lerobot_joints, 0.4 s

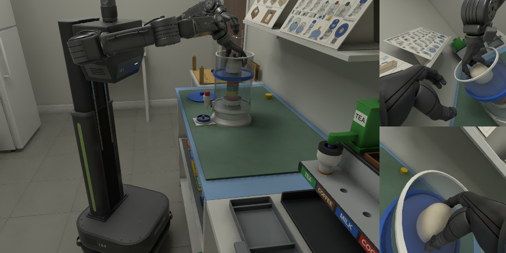R joints 103 -13 -95 64 74 -66 56, 540 218 283, 0 0 -100, 89 45 0, 75, tips 13 -3 105, 20 85 106, 6 84 105, -8 34 52, -18 33 48. L joints -11 88 35 106 111 -58 -17, 483 378 393, 31 -20 -93, -78 50 -37, 48, tips 13 -9 104, 20 -69 105, 5 -70 105, -9 -34 56, -18 -33 50. Torso joints 740. Base. Camera 814 -1079 603, -32 84 -43, 94 35 -1
{"right_j1.pos": 102.5, "right_j2.pos": -12.7, "right_j3.pos": -95.0, "right_j4.pos": 63.9, "right_j5.pos": 74.0, "right_j6.pos": -65.5, "right_j7.pos": 56.3, "right_grip.pos": 93, "right_thumb_x.pos": 12.8, "right_thumb_y.pos": -3.0, "right_thumb_z.pos": 105.3, "right_index_x.pos": 20.0, "right_index_y.pos": 85.3, "right_index_z.pos": 105.5, "right_middle_x.pos": 5.7, "right_middle_y.pos": 84.3, "right_middle_z.pos": 105.2, "right_ring_x.pos": -7.9, "right_ring_y.pos": 33.6, "right_ring_z.pos": 52.2, "right_little_x.pos": -17.6, "right_little_y.pos": 33.2, "right_little_z.pos": 47.8, "left_j1.pos": -10.5, "left_j2.pos": 87.9, "left_j3.pos": 35.3, "left_j4.pos": 106.4, "left_j5.pos": 111.5, "left_j6.pos": -57.6, "left_j7.pos": -17.4, "left_grip.pos": 59, "left_thumb_x.pos": 12.7, "left_thumb_y.pos": -9.2, "left_thumb_z.pos": 104.4, "left_index_x.pos": 20.0, "left_index_y.pos": -69.2, "left_index_z.pos": 105.2, "left_middle_x.pos": 5.5, "left_middle_y.pos": -69.7, "left_middle_z.pos": 105.1, "left_ring_x.pos": -8.6, "left_ring_y.pos": -33.9, "left_ring_z.pos": 55.6, "left_little_x.pos": -18.1, "left_little_y.pos": -32.9, "left_little_z.pos": 50.0, "t1.pos": 740.0, "forward.pos": 0.0, "left.pos": 0.0, "turn_left.pos": 0.0}

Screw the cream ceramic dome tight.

{"right_j1.pos": 93.2, "right_j2.pos": -11.6, "right_j3.pos": -81.1, "right_j4.pos": 49.6, "right_j5.pos": 98.6, "right_j6.pos": -62.7, "right_j7.pos": -19.9, "right_grip.pos": 91, "right_thumb_x.pos": 12.4, "right_thumb_y.pos": -1.8, "right_thumb_z.pos": 105.7, "right_index_x.pos": 20.1, "right_index_y.pos": 87.0, "right_index_z.pos": 104.7, "right_middle_x.pos": 5.7, "right_middle_y.pos": 82.3, "right_middle_z.pos": 105.1, "right_ring_x.pos": -8.4, "right_ring_y.pos": 33.6, "right_ring_z.pos": 53.7, "right_little_x.pos": -17.5, "right_little_y.pos": 33.2, "right_little_z.pos": 48.8, "left_j1.pos": -10.4, "left_j2.pos": 87.7, "left_j3.pos": 35.4, "left_j4.pos": 106.3, "left_j5.pos": 111.5, "left_j6.pos": -57.8, "left_j7.pos": -17.5, "left_grip.pos": 60, "left_thumb_x.pos": 12.9, "left_thumb_y.pos": -8.8, "left_thumb_z.pos": 104.4, "left_index_x.pos": 20.1, "left_index_y.pos": -69.0, "left_index_z.pos": 105.2, "left_middle_x.pos": 5.5, "left_middle_y.pos": -69.8, "left_middle_z.pos": 105.1, "left_ring_x.pos": -8.6, "left_ring_y.pos": -33.8, "left_ring_z.pos": 56.1, "left_little_x.pos": -17.9, "left_little_y.pos": -32.9, "left_little_z.pos": 50.1, "t1.pos": 739.4, "forward.pos": 0.0, "left.pos": 0.0, "turn_left.pos": 0.0}
